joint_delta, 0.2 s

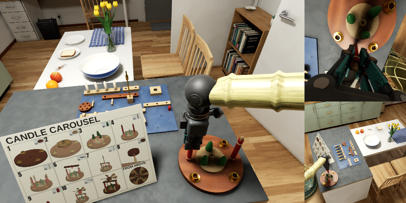R joints 135 69 31 131 91 68 -31, 526 -359 143, 0 0 -100, -100 9 0, 14. Torso joints 741. Base. Camera 158 -214 698, 73 -3 -69, -8 -100 -4

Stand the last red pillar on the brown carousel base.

R494498498499495494502496
